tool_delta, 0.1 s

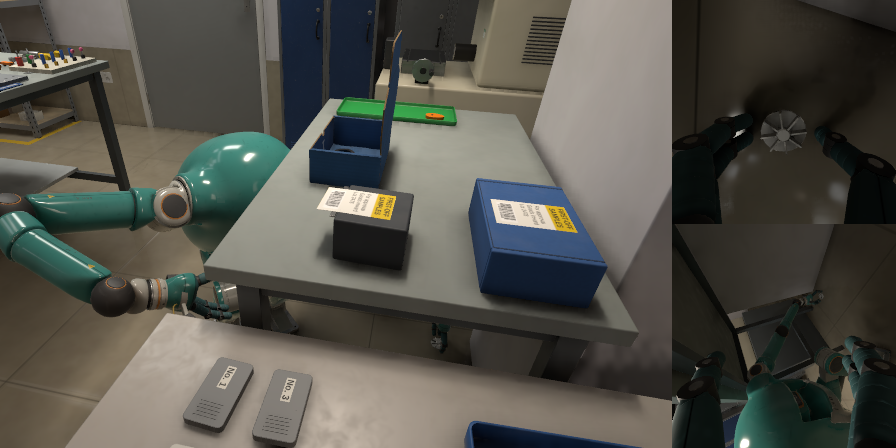R -204 607 677, 79 34 51, -39 92 -2, 126, tips 0 -75 146, 12 74 147, -12 74 147. L 442 1229 1101, 4 100 1, 1 1 -100, 68, tips 0 43 146, 12 -42 147, -12 -42 147. Base. Camera 1246, 2 54 84, 100 -3 0

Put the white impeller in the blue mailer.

R500500500t500499500i500500500m500500500 L499500501500500500498t500498500i500502500m500502500 B500500500
